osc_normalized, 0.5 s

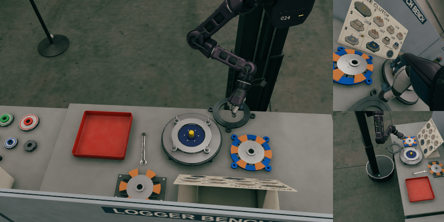R 302 -236 994, 24 -5 -97, 70 -68 21, 32, tips 13 9 91, 13 70 91, 5 36 62, -9 34 55, -18 33 50. Base. Camera 1069 -588 2170, -58 3 -81, 15 99 -7

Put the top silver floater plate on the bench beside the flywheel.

[0.031, -0.656, -0.100, -0.254, -0.103, -0.494, 0.22, 0.000, 0.000, 0.000, 0.000, 0.000, 0.000, 0.000, 0.000, 0.000, 0.000, 0.000, 0.000, 0.000, 0.000, 0.000, 0.000, 0.000, 0.000]
